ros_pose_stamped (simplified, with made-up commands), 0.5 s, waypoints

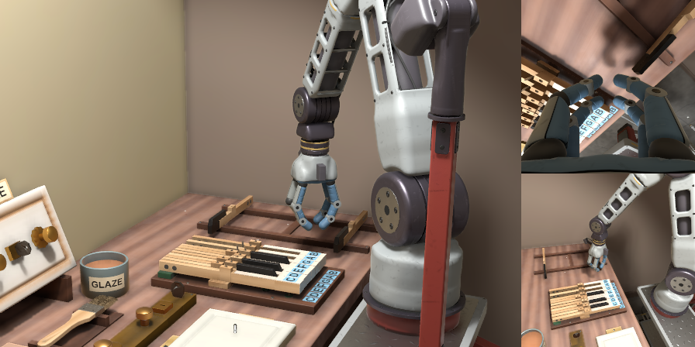R 577 -272 96, 0 1 -100, -79 -62 0, 14, tips 19 -15 146, 18 15 146, -18 15 146, -18 -15 146. Camera 11 1376 708, 37 -89 -28, -92 -39 1
pose: {position: {x: 0.5768, y: -0.2723, z: 0.0962}, orientation: {x: -0.900, y: 0.436, z: 0.000, w: 0.003}}
gripper: {position: 0.0141}
thumb: {thumb_x: 0.0186, thumb_y: -0.0147, thumb_z: 0.1461}
index: {index_x: 0.0184, index_y: 0.0155, index_z: 0.1462}
middle: {middle_x: -0.0184, middle_y: 0.0152, middle_z: 0.1463}
ring: {ring_x: -0.0184, ring_y: -0.0149, ring_z: 0.1462}

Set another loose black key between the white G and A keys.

pose: {position: {x: 0.5393, y: -0.3665, z: 0.0822}, orientation: {x: -0.722, y: 0.692, z: 0.001, w: -0.001}}
gripper: {position: 0.0142}
thumb: {thumb_x: 0.0187, thumb_y: -0.0150, thumb_z: 0.1456}
index: {index_x: 0.0184, index_y: 0.0158, index_z: 0.1460}
middle: {middle_x: -0.0184, middle_y: 0.0150, middle_z: 0.1460}
ring: {ring_x: -0.0184, ring_y: -0.0147, ring_z: 0.1459}
